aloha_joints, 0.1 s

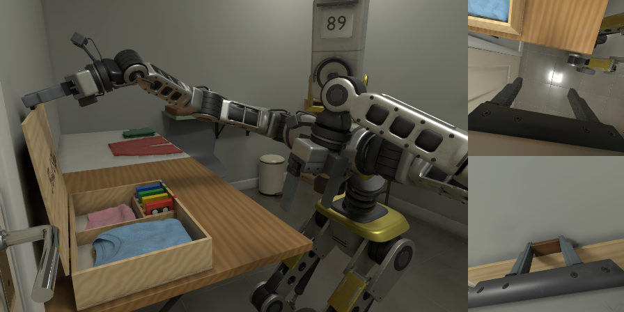R joints 106 6 -75 37 -133 51 39, 767 -100 365, 95 2 -30, 2 -100 0, 50. L joints 103 69 -68 129 -66 100 -26, 319 225 182, 14 -17 -97, -99 1 -14, 90. Torso joints 257. Base. Camera 690 638 423, -44 -86 -27, -89 46 1
[1.805, 1.210, -1.191, 2.250, -1.158, 1.748, -0.458, 0.82, 1.855, 0.100, -1.312, 0.652, -2.326, 0.893, 0.676, 0.45, 0.257, 0.000, 0.000, 0.000]

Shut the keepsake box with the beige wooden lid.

[1.805, 1.211, -1.191, 2.251, -1.158, 1.748, -0.458, 0.82, 1.854, 0.146, -1.313, 0.750, -2.328, 0.935, 0.707, 0.38, 0.257, 0.000, 0.000, 0.000]
